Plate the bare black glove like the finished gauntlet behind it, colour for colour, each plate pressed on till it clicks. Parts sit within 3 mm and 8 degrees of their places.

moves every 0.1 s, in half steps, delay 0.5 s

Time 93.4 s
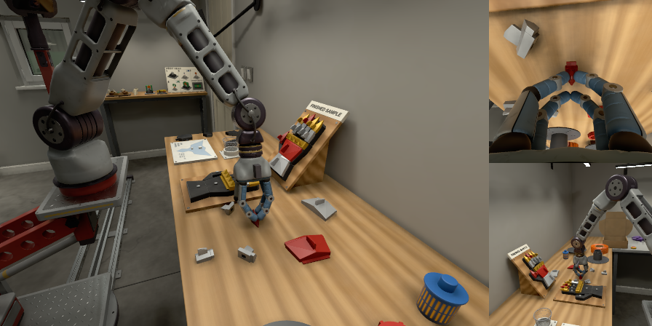C525 R508593375508597475596500528003t518493647i518512646m482506647r482493647e440463403

R462450583500432502500
R453470600500422502500
R450488608500416500500
R446498612502414500500
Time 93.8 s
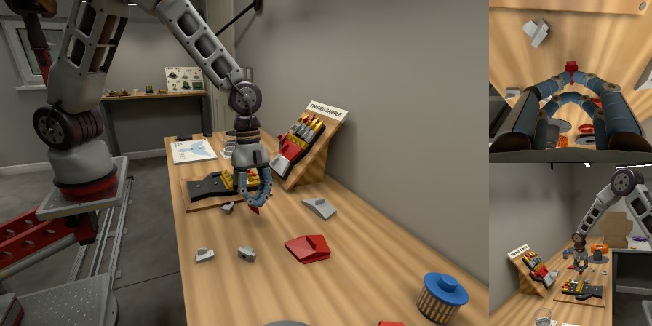C525 R506580378513596477588500547000t518495646i518510646m482504645r482495645e430456405

R444500612502414502500
R444500610500418502500
R446502606500426500500
R453512592502440500500
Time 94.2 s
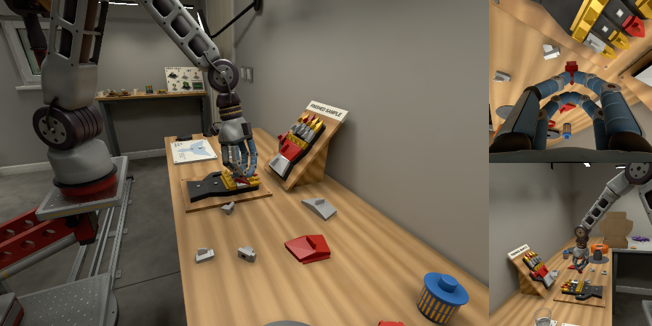C525 R498573399523596486550500587000t518495646i518510646m482504645r482495645e415448413

R463522571502456502500
R477532542502470502500
R487536519502482500500
R496528506500492500500
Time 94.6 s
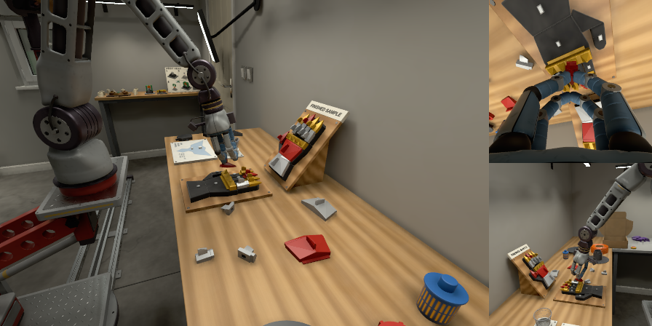C525 R486573423526596501492501600000t518495646i518510646m482504645r482495645e404444418

R498512502
R500502500
hold
hold
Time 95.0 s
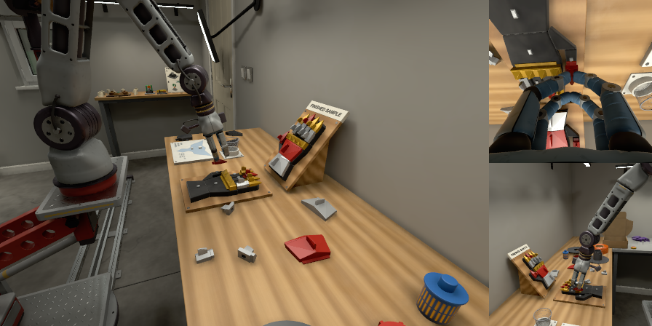C525 R480579433525596508468500595000t518495646i518510646m482504645r482495645e406444420

hold
hold
R498504498506498496500
R497508492509498491500
R499510490
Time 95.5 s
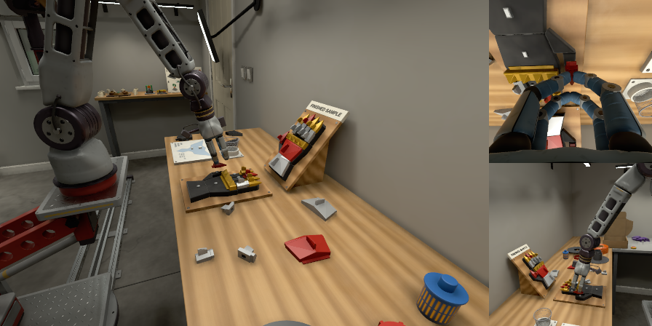C525 R480580433525597508467500595000t518495646i518510646m482504645r482495645e407445420

R500510496502500498500
R500510500
R498512500
R500512500
R500510500
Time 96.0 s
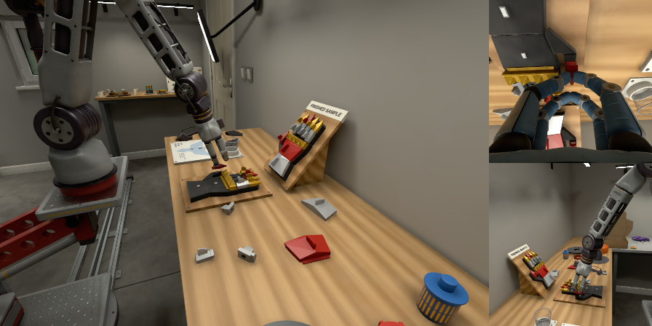C525 R480582432528595513467497594000t518495646i518510646m482504645r482495645e408445419

R500508500
R500508500
R500506500
hold
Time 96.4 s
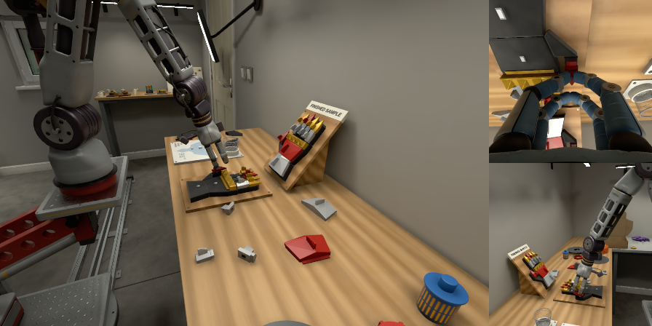C525 R480584432529595513467497594000t518495646i518510646m482504645r482495645e410446419

hold
R500512500
R500520502
R500526502
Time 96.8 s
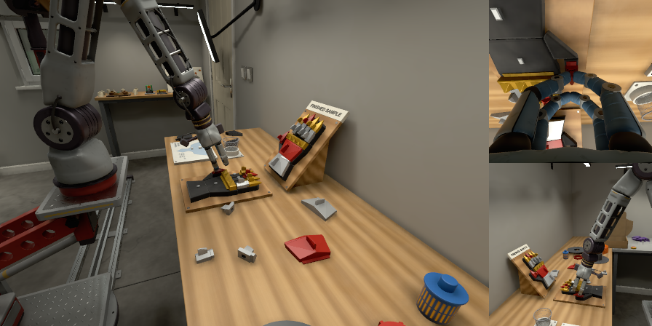C525 R480585432529595513467497594000t518495646i518510646m482504645r482495645e411446419

R500528500
R500530502
R498530504i500457473
hold
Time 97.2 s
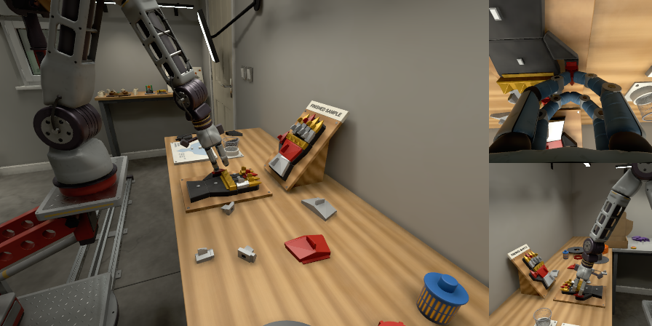C525 R480586432529595513467497594000t518496645i518510645m482504645r482495645e412447419

Rt501523486i500460479m500464474r500535475
Rt501519489i500464484m500469479r500530480
Rt501516492i500469488m500474483r500525484
R496526506t501512495i500475492m500479488r500520489
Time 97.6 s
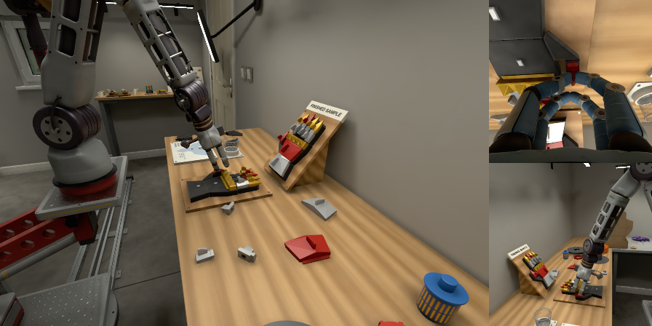C525 R480587432528595513468496595000t518498643i518513643m482504645r482495645e413447419

R502502500500500500500t501507498i500481496m500485492r500514493
Rt501503500i500487500m500492496r500508497
Rt501502500i500487498m500493497r500507497
Rt500504499i500486497m500491496r500508496
Rt500505498i500485496m500489495r500510495
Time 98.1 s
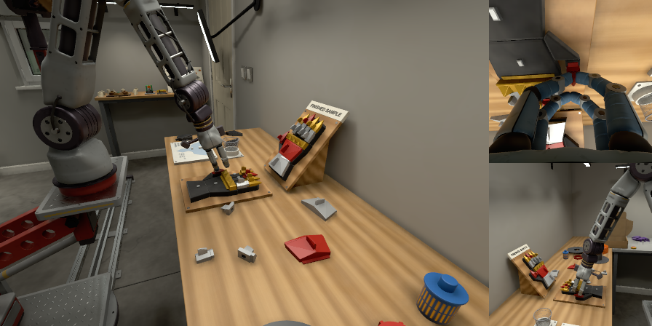C525 R480587432528595514468496595000t518498643i518514643m482504645r482495645e414447419

R502504502t500507497i500484495m500488494r500511495
R498502504498496494500t500507496i500482494m500487493r500512494
R498500504496496494500t500509496i500482494m500485493r500513494
R498498504t500510495i500481493m500484492r500515493
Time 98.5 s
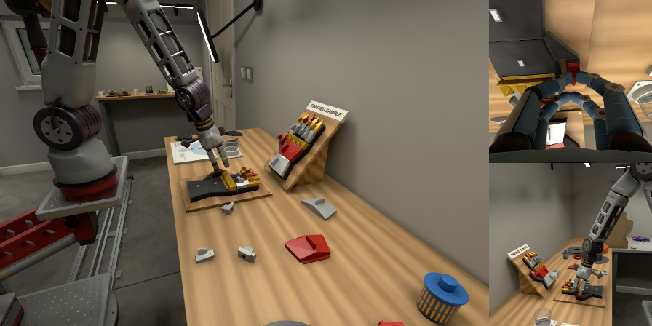C525 R480586432527595514468495595001t518497645i518514646m482505646r482494646e413447419

R500498502t500512494i500481492m500483491r500516492
R500496502t500513492i500480491m500482490r500517491
R500496500500500498500t500514492i500479491m500481490r500518490
Rt500516491i500478490m500480489r500519489
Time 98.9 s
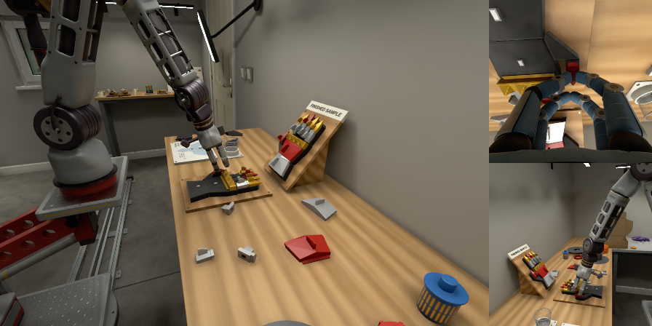C525 R480586432529595513467497594001t518496646i518513646m482505646r482494645e412447419

Rt500517491i500478489m500479488r500520489
Rt500518490i500476488m500478487r500521488
Ri500475487m500477486r500523487
Rt500511494i500484493m500485492r500514493
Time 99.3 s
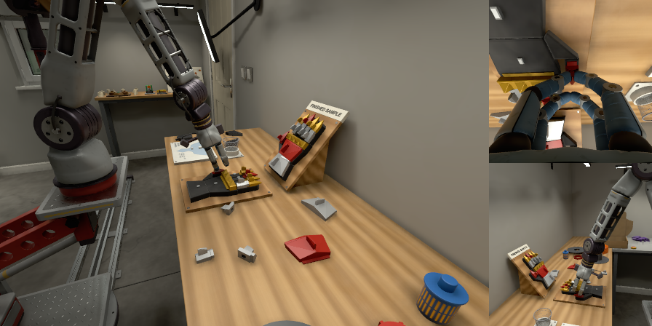C525 R480586432529595513466498594001t518495646i518511646m482505645r482494645e411446419

Rt500502499i500497499m500497499r500503499
Rt500499500i500501500m500501500r500499500
hold
Rt500500499i500501500m500501500
Rt500499500r500499500
Rt500496500i500503500m500503500r500497500
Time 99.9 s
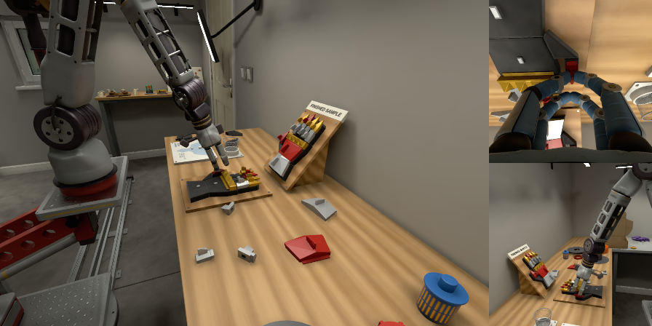C525 R480585432530595513466498594002t519494646i518512647m482505646r482494645e411446419

Ri500504500
Rt500497500i500503500m500504500
Rt500497500i500500499m500504500r500498500
R500492500500502502500t500497500i500500499m500504500r500496500
R502470496504510504500t500494500i500504500m500507501r500493501
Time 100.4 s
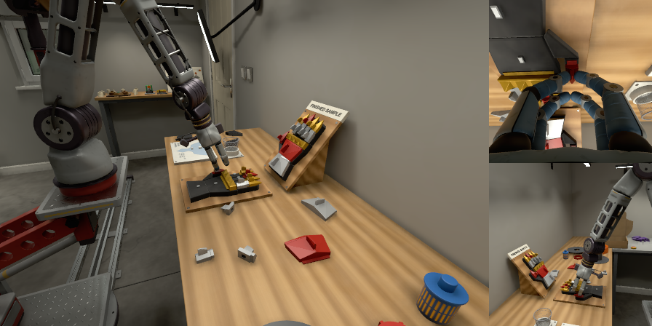C525 R480585432530595513466498594006t519492646i518514647m482507646r482492646e411446419

R507458481509524509500t500491500i500508500m500509501r500490501
R513468457511546517500i500506500
R517486437514562523500i500502500m500505500
R517496431512572525500
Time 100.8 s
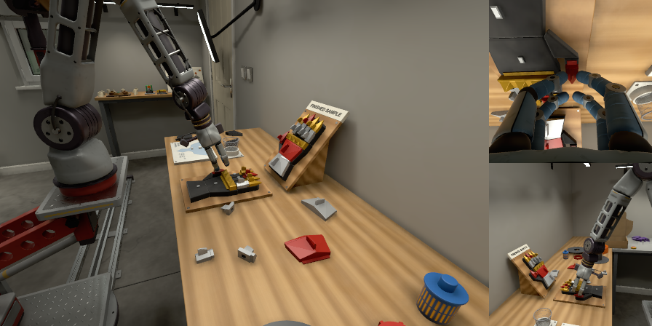C525 R480585432530595513466498594013t519488646i518516646m482511646r482489646e410446419

R517502433508576525500
R513504437502578526500
R512504439498580524500
R510502443491582521500
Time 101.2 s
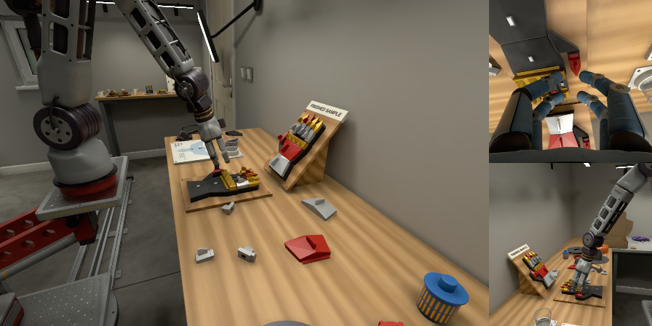C525 R482578426524596512491490599028t519479646i518523646m482520647r482480647e408445416

R508500443487584517500
R504498446483584515500
R504498448479584512500
R504498450472586506500
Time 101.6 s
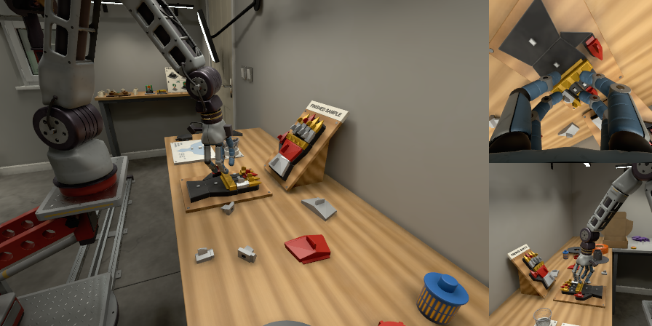C525 R484579412511599507547489588028t519478646i518522646m482521647r482478647e414447412

R504500448468586500500
R504506448466586496500
R505516456465580492500
R500532474469564490500
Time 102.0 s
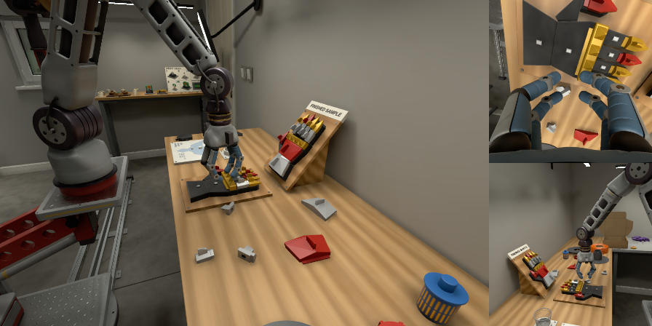C525 R485579399498600494589504545028t519478646i518522646m482522647r482478647e420450410

R499536488477544492500
R500524496488522495500
R500508500496508498500
hold
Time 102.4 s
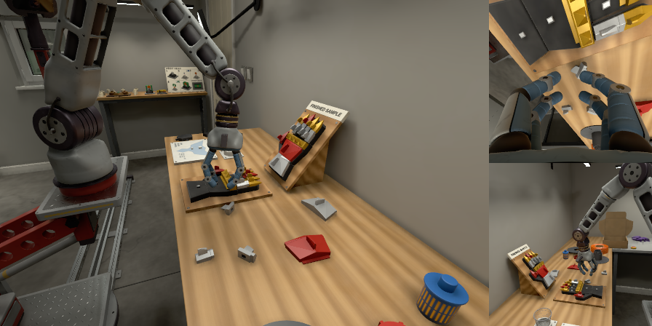C525 R486579388488596475598508483028t519478646i518522646m482522647r482478647e427454410

hold
R500500500
hold
hold
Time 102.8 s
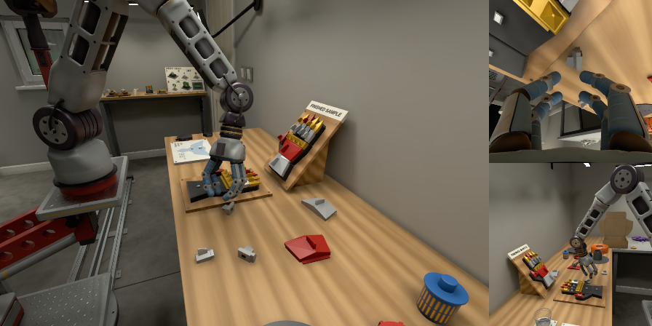C525 R486585385484593466590499457028t519478646i518522646m482522647r482478647e432457411

R502518500
R504534500500498500500
R504534500
R502522500
R500512500
R500506498
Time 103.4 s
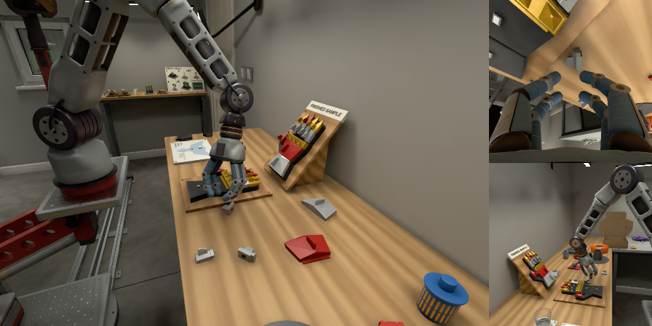C525 R486586385484593466590499456028t519478646i518522646m482522647r482478647e433457411

R506502496
R512504495
R514504495
R512506493
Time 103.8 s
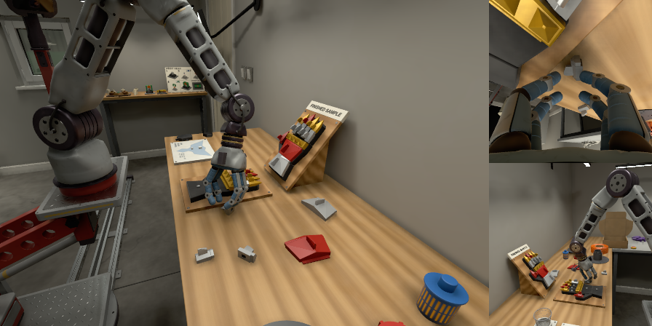C525 R486591385484593466590499457028t519478646i518522646m482522647r482478647e437460411

R514504493
R516500493
R518498493
R517496491
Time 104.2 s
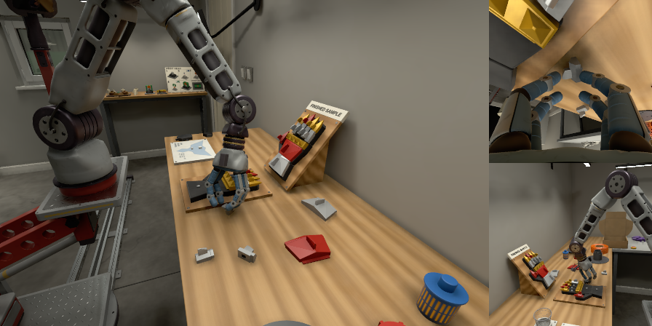C525 R488592384485593466590499457028t519478646i518522646m482522647r482478647e438461410

R514496493
R508498497
hold
R500500500
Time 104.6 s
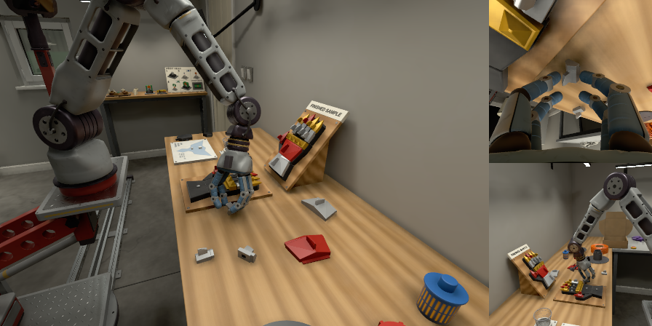C525 R491592382484593466590499457028t519478646i518522646m482522647r482478647e440462409

hold
hold
hold
R500500498t500503500i500497500m500496500r500504500
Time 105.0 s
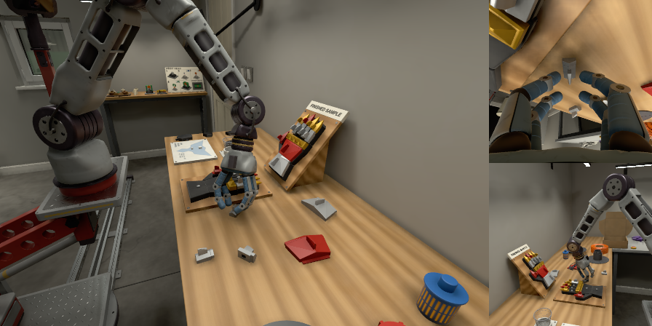C525 R493592381485593466590499457028t519478646i518522646m482522647r482478647e441463409

Rt500505500i500495500m500495500r500505500
R500500498500502500500m500495500r500505500
Rt500505500i500495500m500495500r500505500
Rt500504500i500495500m500495500r500505500
Rt500504500i500495500m500495500r500505500
Rt500504500i500495500m500495500r500505500
Rt500504500i500495500m500495500r500505500
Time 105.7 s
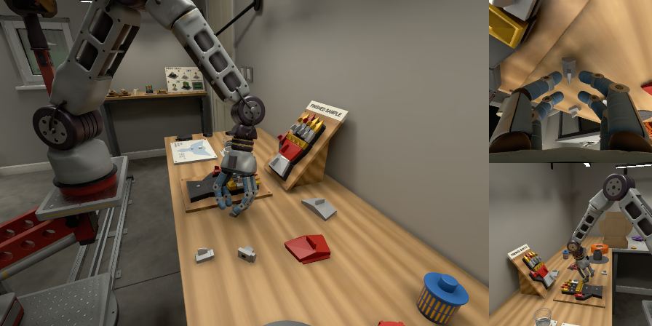C525 R493592381485593466590499457021t519482646i518519646m482518647r482482647e440463409

Rt500504500i500495500m500495500r500505500
Rt500505500i500495500m500494500r500505500
Rt500505498i500492497m500492497r500508497
Rt500516491i500475486m500477486r500524486
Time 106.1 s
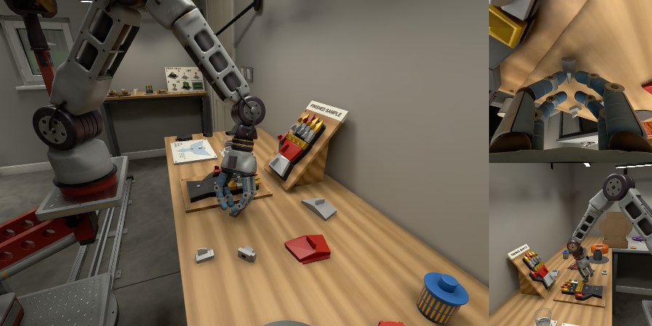C525 R493592381484593466590499456010t519487646i518513647m482513647r482488647e440463409

R500496500t500527483i500461472m500464473r500537473
R498472502500506500500t500529480i500458467m500461468r500540468
R499446508500518498500t500529480
R500428528500534498500t500529481m500461469
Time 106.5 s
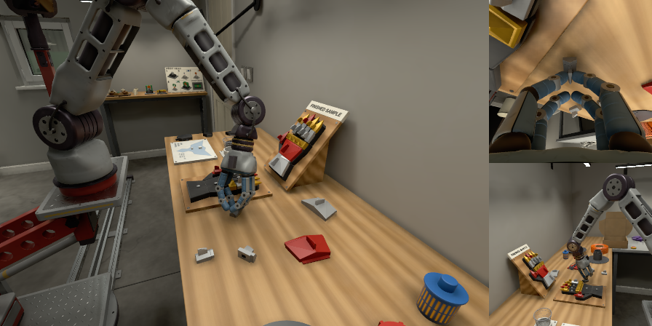C525 R493592381484593466590499456003t519491647i518510647m482507647r482493647e440463409

R502426550500550500500i500458468
R504444584500564500500
R506470608500570500500
R506490614500564500500
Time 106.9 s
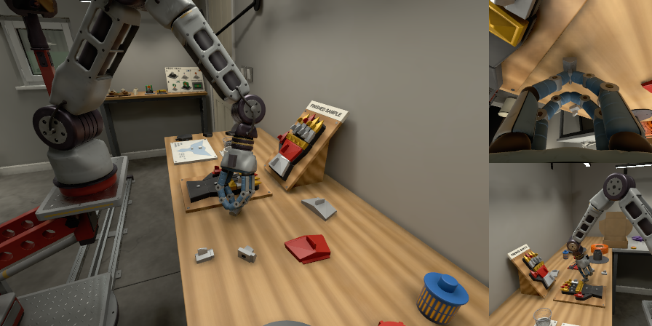C525 R493588381483593466588499453000t519493645i518508646m482504645r482495645e437461409

R507500598500552500500
R505514566502534500500
R503524536502520500500
R501520514
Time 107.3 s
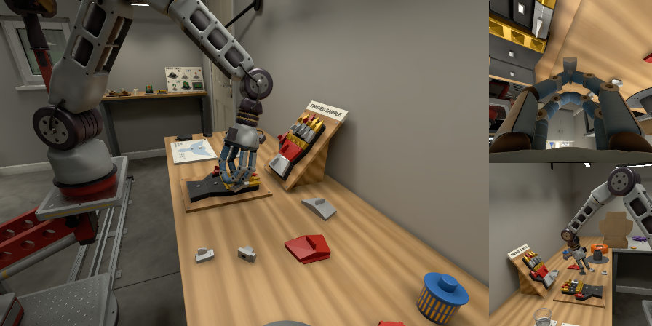C525 R493575395473593475564498423000t519493645i518508646m482504645r482495645e436459414

R502510506
hold
hold
hold
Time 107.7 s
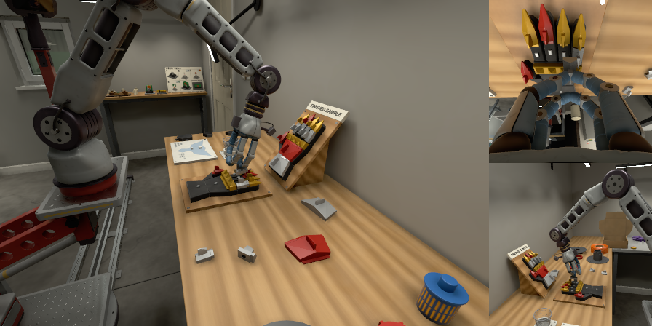C525 R494576413466593485536498407000t519493645i518508646m482504645r482495645e440462419

hold
hold
hold
R496504498498498500500
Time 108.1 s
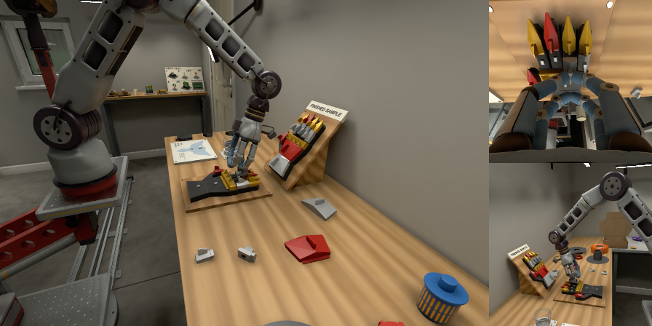C525 R494577415466593486534498406000t519493645i518508646m482504645r482495645e440463419

R494510498496496500500
R496514498
R498516500
R498516500500498500500
R500516500
R502512500
R504508502
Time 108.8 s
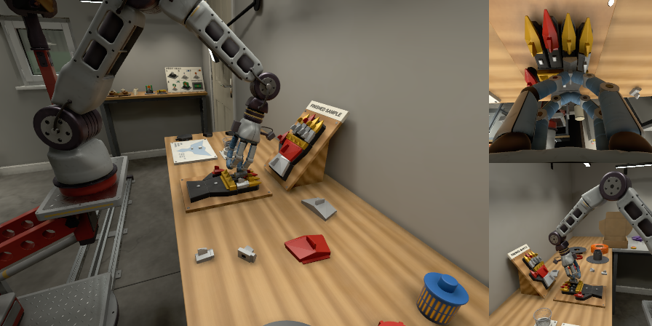C525 R494579414466593484535497407000t519493645i518508646m482504645r482495645e441463420

R502506502
R500508500
R500508500
R500508500
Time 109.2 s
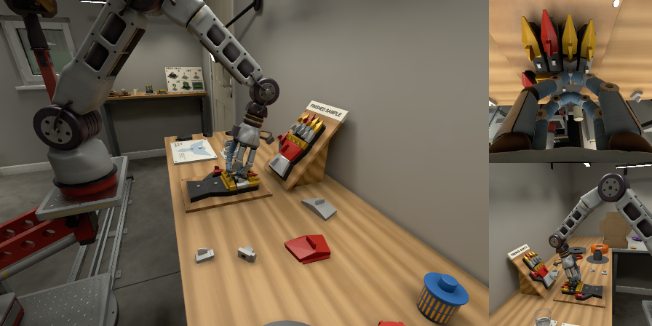C525 R494582414466593483536497407000t519493645i518508646m482504645r482495645e442464420

R500506500
hold
hold
R498514498
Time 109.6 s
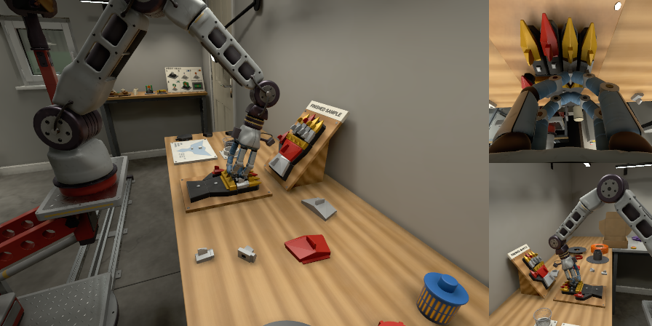C525 R494584414466593483536497407000t519493645i518508646m482504645r482495645e443465420

R496522498
R494528498t500527483i500458468
R494532496t500528482i500458469
R494534496
hold
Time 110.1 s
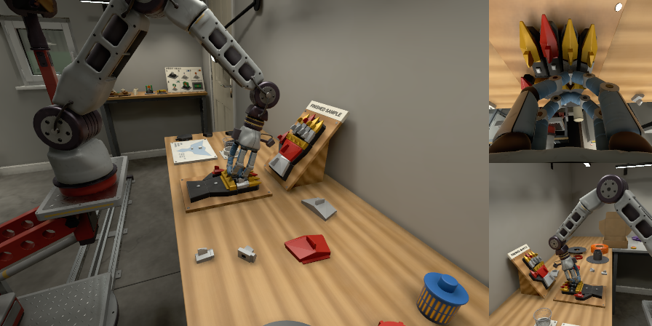C525 R494584414466593483536496407000t519493645i518508646m482504645r482495645e443465420

hold
R496522498
R498514498
R500506498
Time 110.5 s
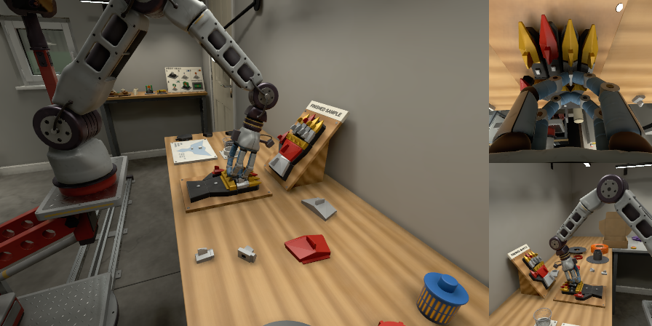C525 R494585414468593484536496407000t518494644i518508645m482504645r482495645e443465420

R500500500
R500500500
R500498500
hold
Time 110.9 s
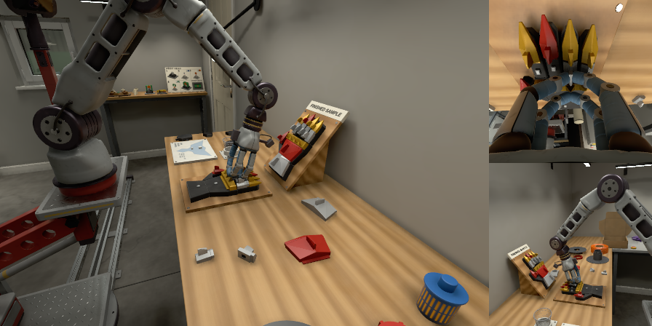C525 R494585414468593484536496407000t518493644i518508645m482504645r482495645e443465420

R500496500
hold
hold
Rt500523487i500466479m500469479r500532479
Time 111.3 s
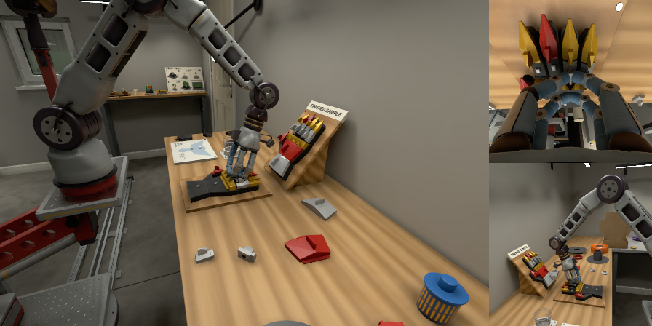C525 R494585414466593484536497407000t519493645i518508645m482504645r482495645e443465420

Rt500508496i500487494m500488494r500512494
Rt500499500i500499500m500499500r500501500
Ri500500499m500501500r500499500
Rt500500499i500500499
Rt500500499i500500499m500500499r500500499
Rt500498499i500501499m500501499r500499499
Rt500498500
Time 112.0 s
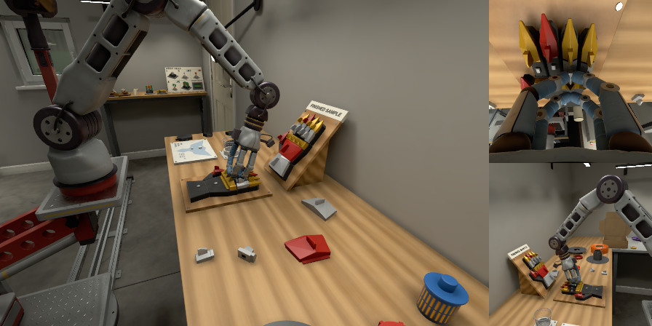C525 R494584414466593483536497407002t519492646i518509646m482505646r482494646e443465420

R500496500i500501500r500499500
R500478498t500496501i500504501m500506501r500494501
R497460490t500496501m500507501r500493501
R492462469i500504501m500507501r500493501
R486476441t500498501
R477490411m500503501
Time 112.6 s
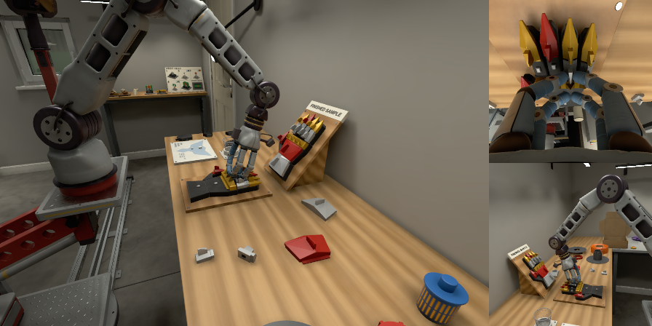C525 R494584414466593483536497407007t519489645i518511645m482508645r482492645e443465420

R470496392502500500500
R465500380t500499500
R467500376
R467500374
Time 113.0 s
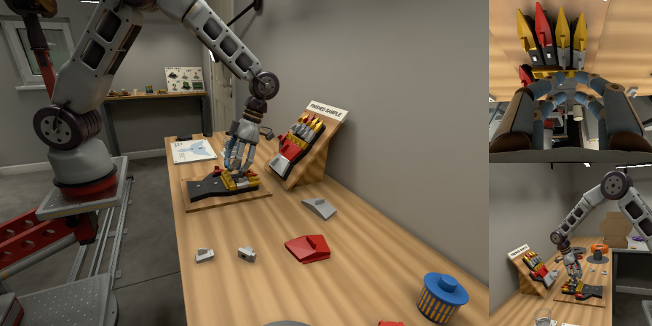C525 R492577408466593484536497407015t519485646i518515647m482515646r482484646e438461417

R467500374500500500500
R465500376
R467500378500498502500
R472508394
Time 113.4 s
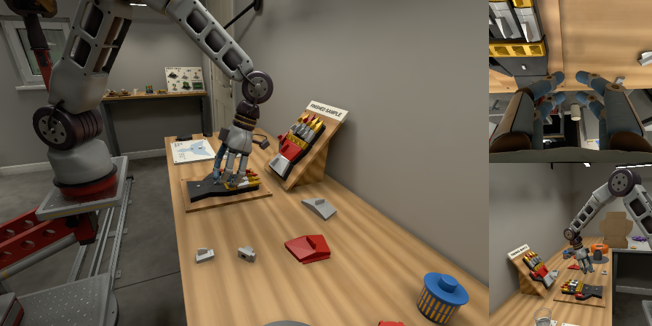C525 R485577383466593485536498407016t519484646i518516647m482516647r482484647e434459405

R478518413
R486530449500500500500
R492536477
R497528492
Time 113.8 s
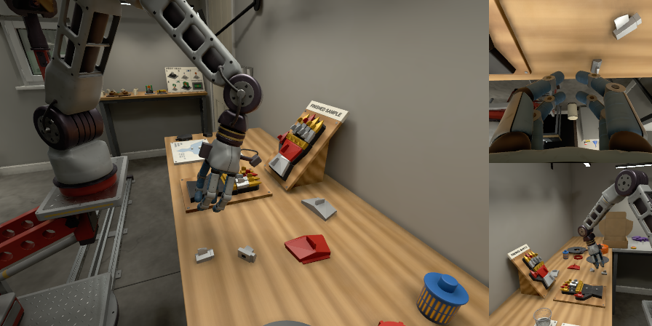C525 R478577357466593486536499407017t519483646i518516647m482516647r482484647e431459393

R500512498
R502504500
hold
hold
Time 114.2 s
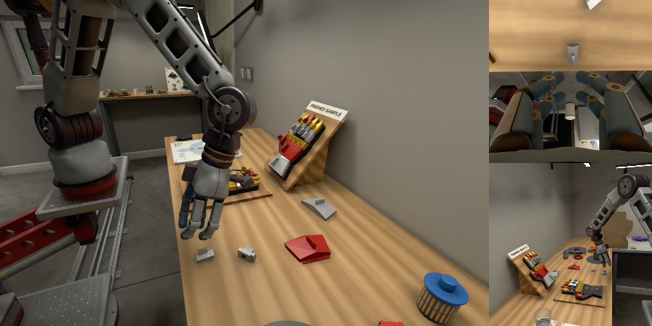C525 R475582344466593486536500407017t519483646i518516647m482516647r482484647e432462385

hold
R504508500
R506516498502498502500
R506522498
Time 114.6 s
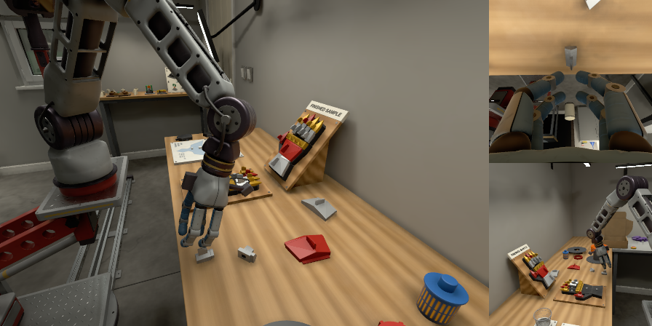C525 R475584344466593486536499407017t519483646i518516647m482516647r482484647e433463385

R502522498
R500524500
R500522500t500501500i500498500m500498500r500502500
R502516500t500504500i500495500m500495500r500505500
R500510500t500504500i500495500m500495500
Rt500504500i500495500m500494500r500505500
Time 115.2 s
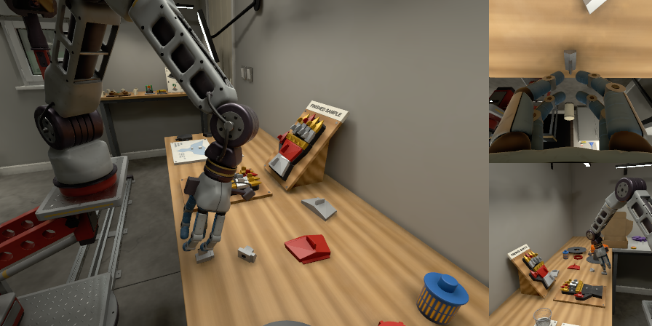C525 R476587343465593486537500407017t519483646i518516647m482516647r482484647e436466383

Rt500504500i500495500m500494500r500505500
Rt500504500i500495500m500494500r500505500
Rt500504500i500494500m500494500r500505500
Rt500505498i500491496m500492496r500507497
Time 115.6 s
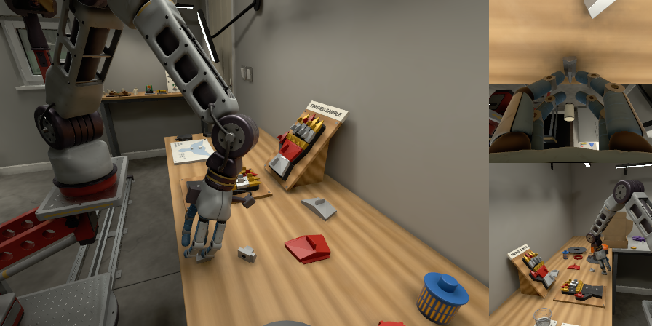C525 R476591343465593486537500407012t519486646i518513647m482514647r482486647e438467383

Rt500517491i500474485m500476485r500524486
R500496502t500528483i500461471m500463472r500537473
R500474502t500531479i500458466m500460467r500540467
R503446508r500540468
